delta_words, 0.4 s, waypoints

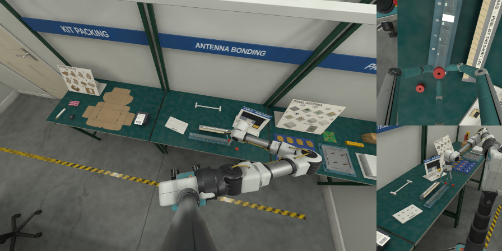R 368 1096 351, 0 100 0, 53 -1 85, 34, tips 0 -23 200, 21 12 199, -20 12 200. Base. Camera 1159, -1 91 42, 100 1 0

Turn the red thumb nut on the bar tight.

R right 0 ccw 61 close 1t500501500i500500501m500500500 B500500500
